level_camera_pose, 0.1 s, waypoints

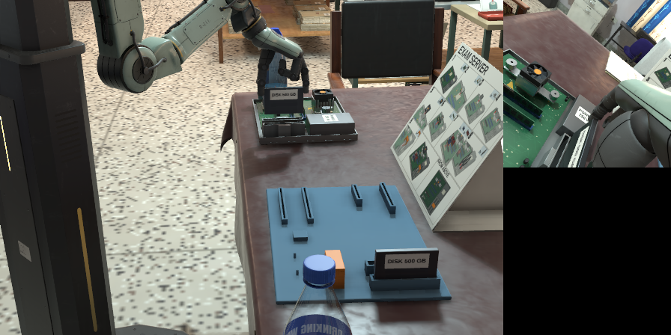R 72 497 1646, 2 100 -1, 100 -2 5, 65, tips 19 -2 149, 19 111 150, 8 54 75, -14 52 67. Base. Camera 1398, -1 40 92, 100 2 0
R518624661502600499600498505065t500500500i500500500m500500500r500500500 B500500500

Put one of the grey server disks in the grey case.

R518625663501600500600499505050t501525502i502475501
